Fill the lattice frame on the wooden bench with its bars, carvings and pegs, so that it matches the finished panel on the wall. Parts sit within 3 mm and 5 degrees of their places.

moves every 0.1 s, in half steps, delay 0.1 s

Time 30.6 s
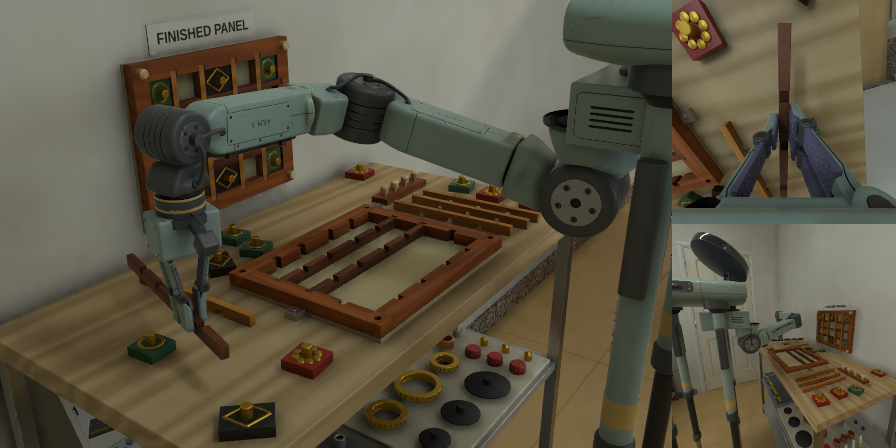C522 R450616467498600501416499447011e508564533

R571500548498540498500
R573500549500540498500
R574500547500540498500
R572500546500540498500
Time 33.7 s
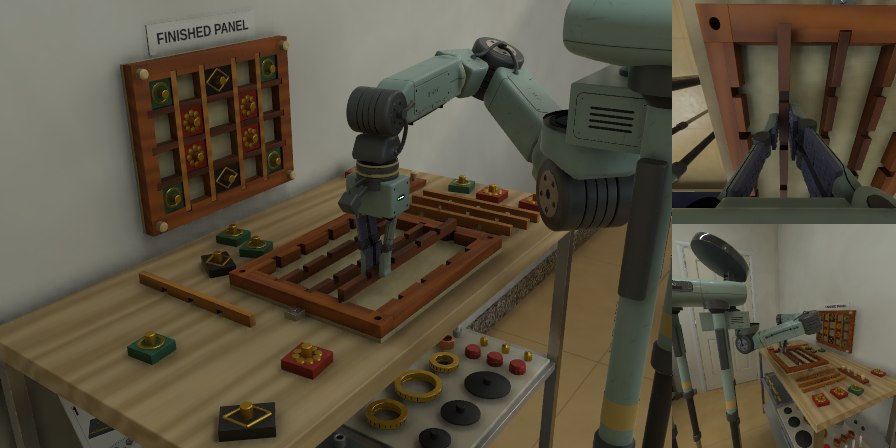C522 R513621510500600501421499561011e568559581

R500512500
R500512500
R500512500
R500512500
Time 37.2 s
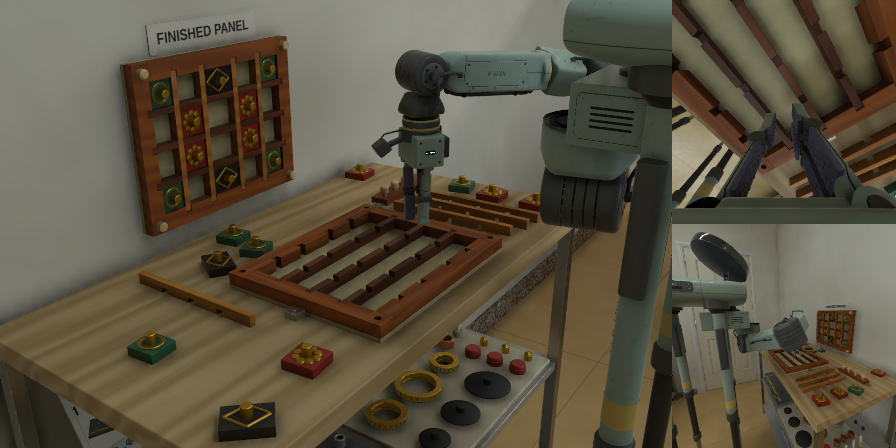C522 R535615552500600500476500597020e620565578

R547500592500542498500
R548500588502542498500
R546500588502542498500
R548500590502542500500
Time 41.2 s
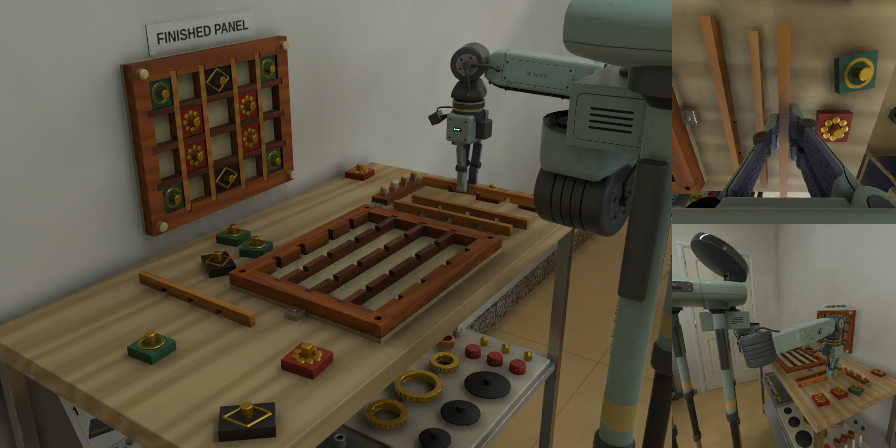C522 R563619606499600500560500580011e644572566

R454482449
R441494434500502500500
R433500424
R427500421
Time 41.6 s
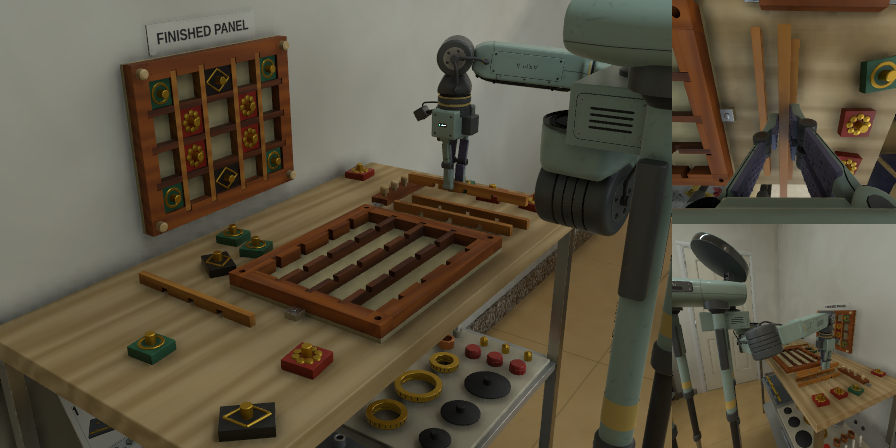C522 R552616594499600501561500579011e640567568

R429500421
R428500419
R429500421
R429500421
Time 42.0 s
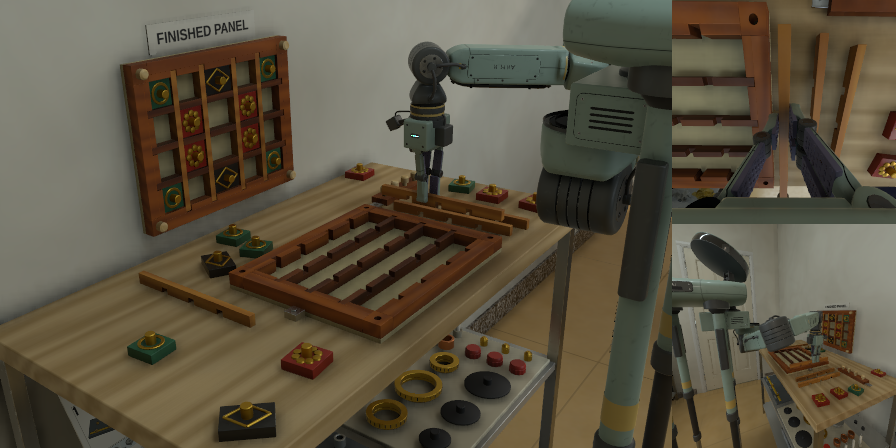C522 R538616577500600501561500579011e630563573

R428500419
R428500419
R431500421
R432500426e412502526
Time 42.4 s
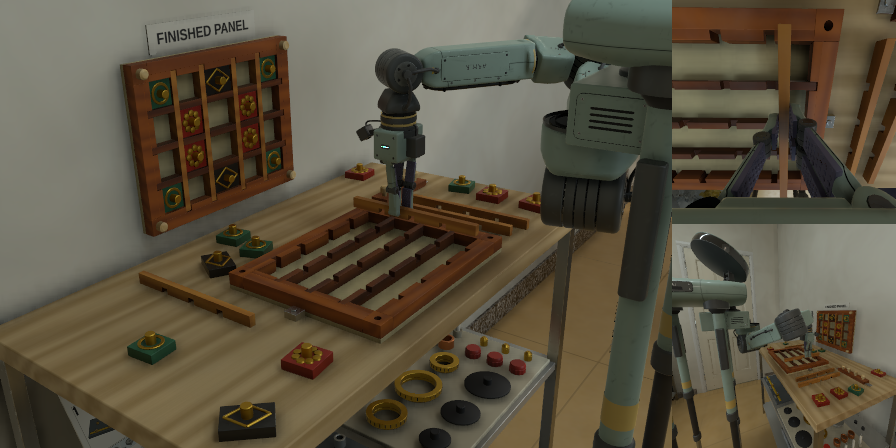C522 R523616561500600501561500579011e614557578

R441508434e416526529
R454516449e432526522
R472520469e457512509
R485518482e479506504
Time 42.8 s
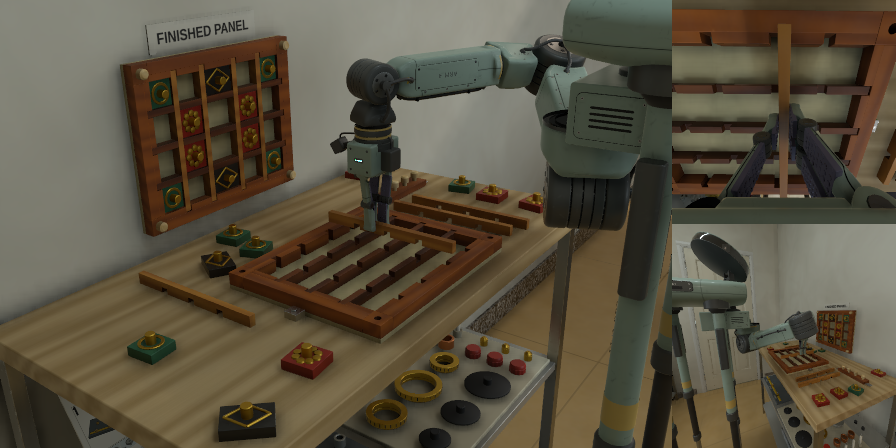C522 R512618548500600500561500579011e597559583

Re494502501
hold
hold
hold
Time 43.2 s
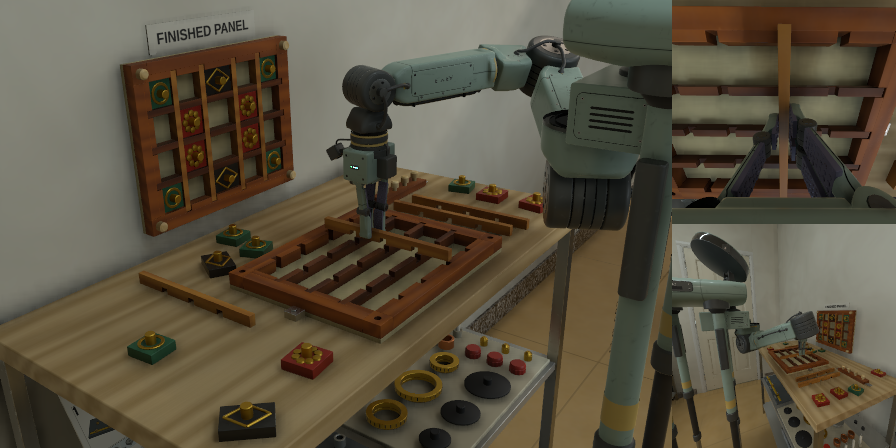C522 R511620547499600500561500579011e595560583

hold
R500500500
R500502500
R498504500502500500500
R498504500502500498500
R498504500
R500506500
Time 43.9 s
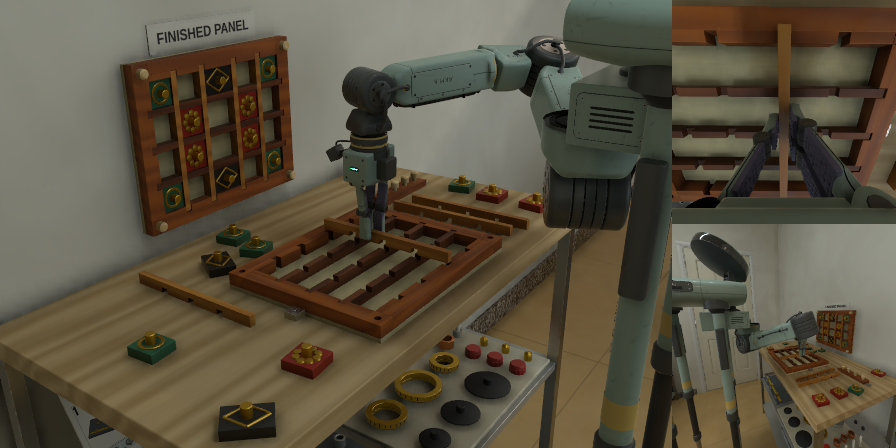C522 R511621547499600501561499579011e594559583

R500510500
R500510500
R500512500
R500512500
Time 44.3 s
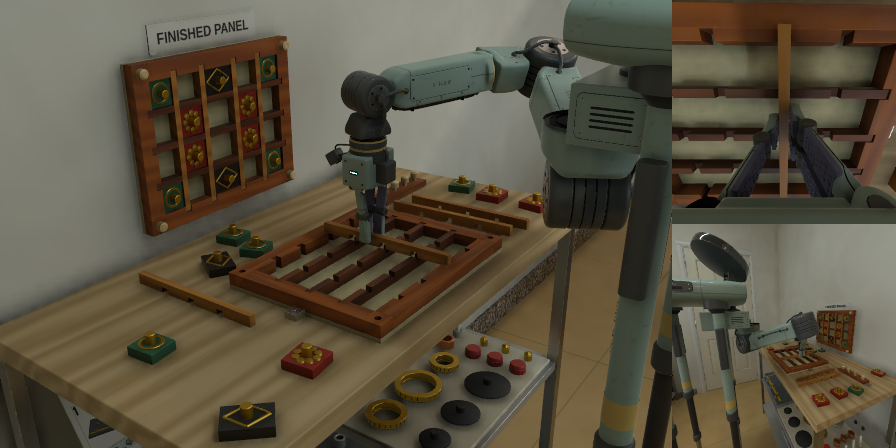C522 R511623547500600501561499579011e594560583

R500512500
R500512500
R500512500
R500512500
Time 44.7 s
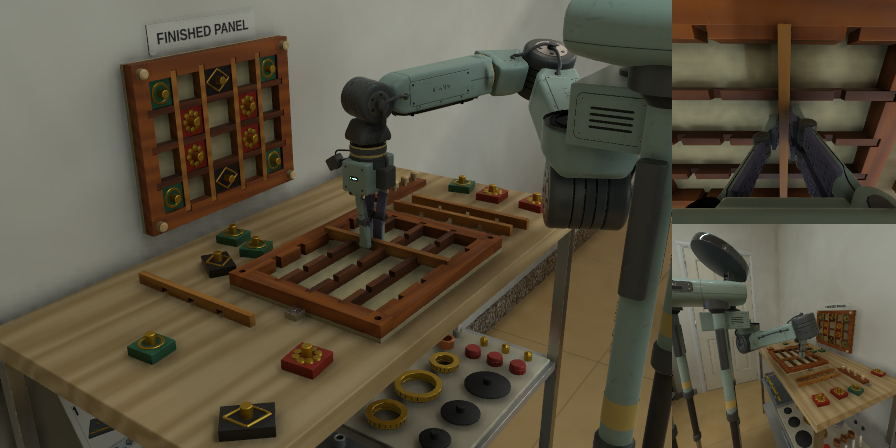C522 R511625547500600501561499579011e593561584

R500512500
hold
hold
R500502500
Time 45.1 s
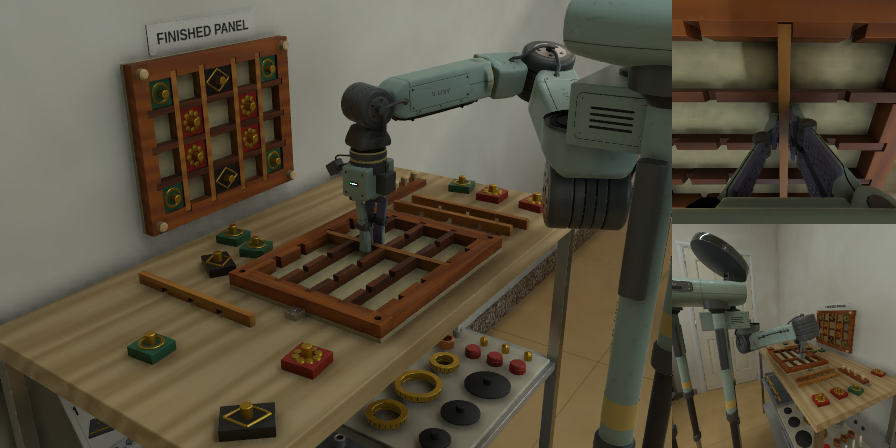C522 R511627547500600501561499579011e593562584

hold
R500502500502500500510
R500502500502500500509
hold
R500500500
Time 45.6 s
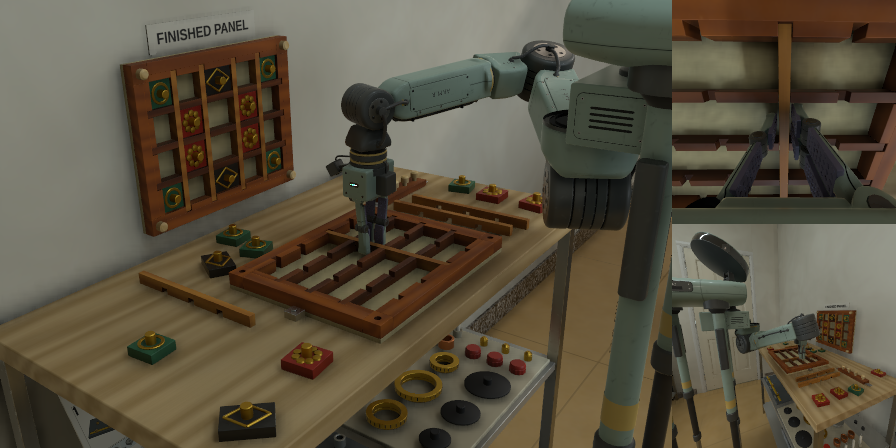C522 R511628547500600502561499579020e593562584

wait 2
R500490500
R500476500
R503456505
R507446508
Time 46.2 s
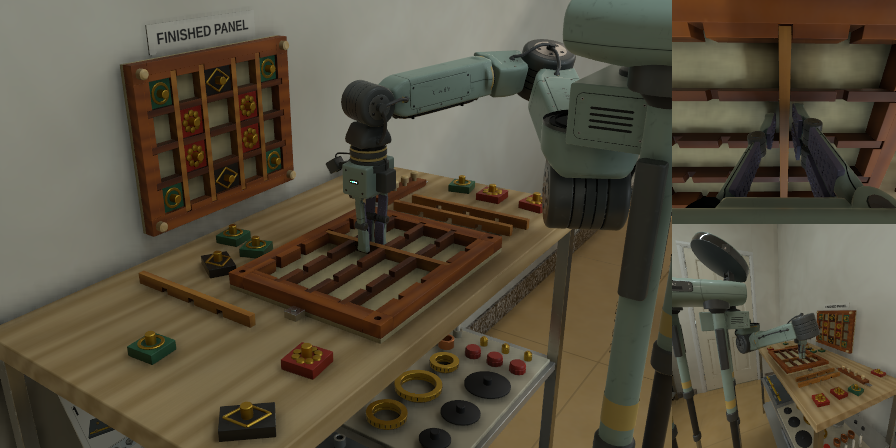C522 R511625547500600502561499579020e593561583

R516452520
R529468535e544504495
R545484557498500500500
R556496570
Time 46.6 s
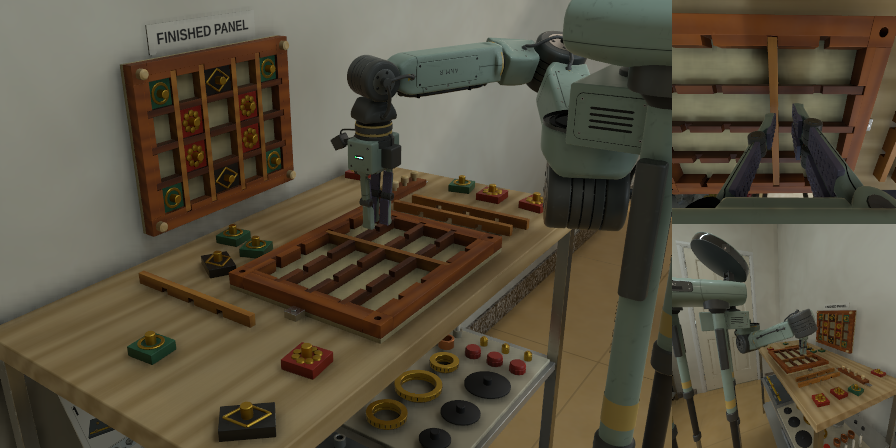C522 R514616551499600502561499579020e599558582

R565500578
R564500580
R566500582
R566500580500498498500
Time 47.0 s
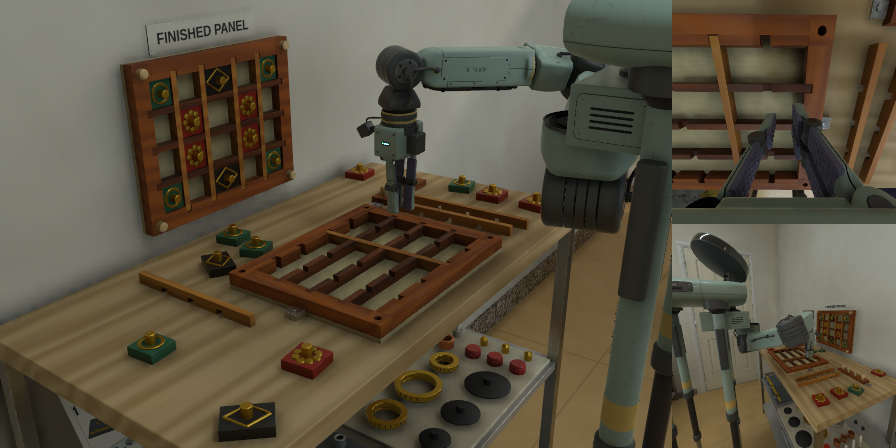C522 R527615567499600501561500579020e616563579

R564500580
R563502577
R551512565500500500500
R540520550
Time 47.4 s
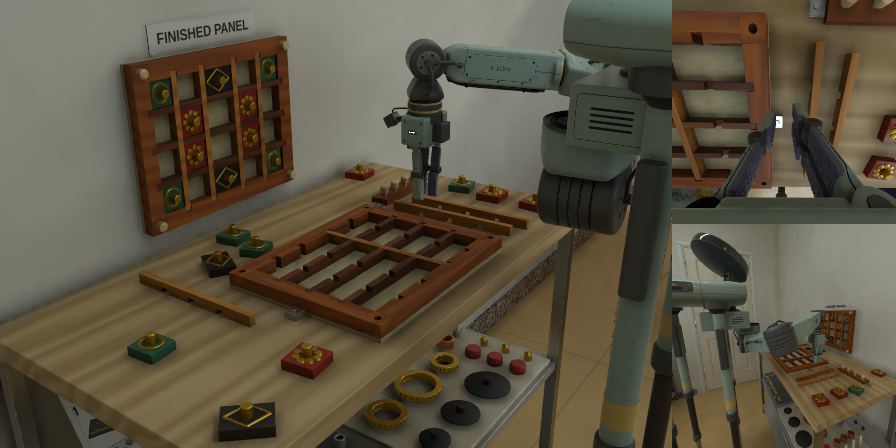C522 R540615583500600501560500580020e629568575

R526522530
R515518518
R505512505
R502504502
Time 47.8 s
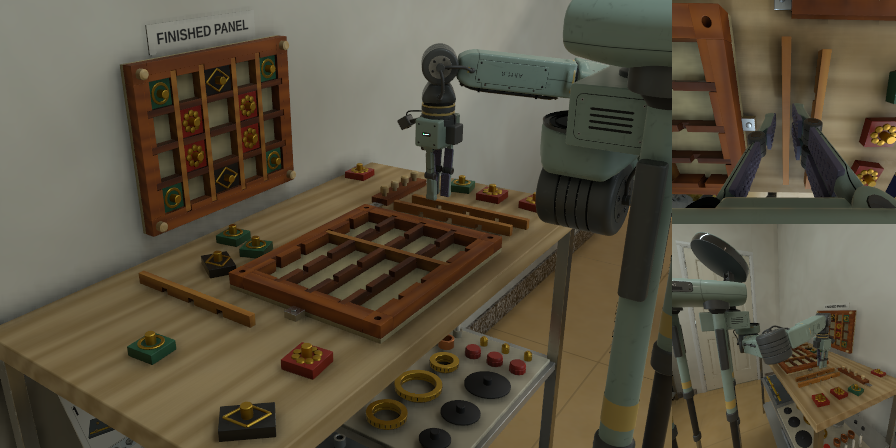C522 R546619591499600500560500580020e634571573

hold
hold
R500510500500498500500
R500524500
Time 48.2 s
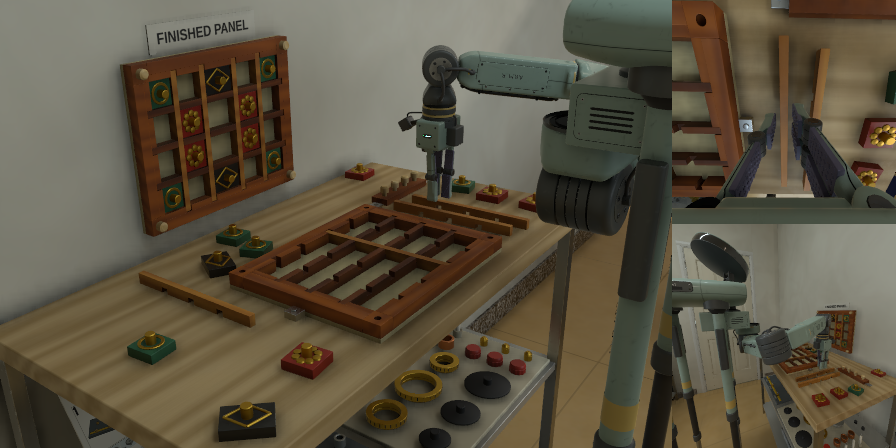C522 R546620591500600501560500580020e634572573

R500536500498498500500
R498538500
R498534500
R500524500
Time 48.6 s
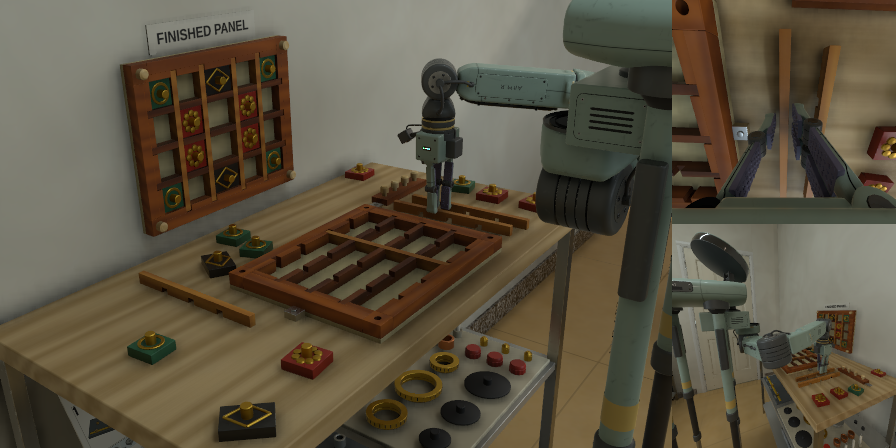C522 R546627591500600500559500581020e635575573

hold
hold
hold
R500500500500500500480
hold
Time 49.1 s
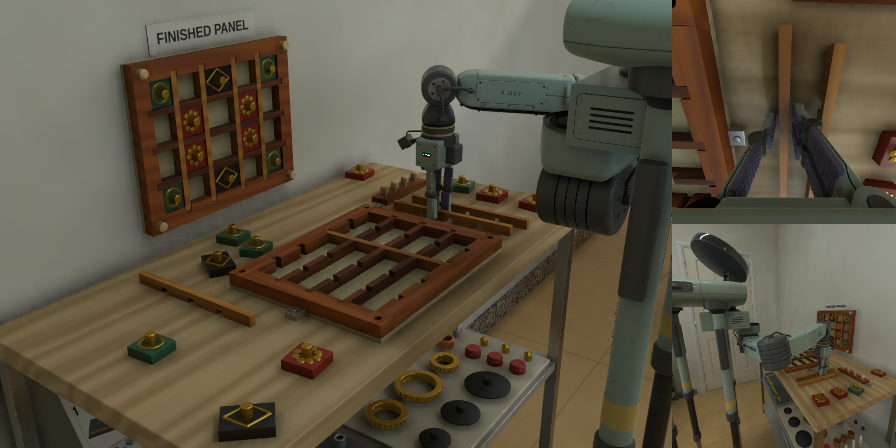C522 R546629591500600500559500581020e635576573

hold
hold
hold
hold
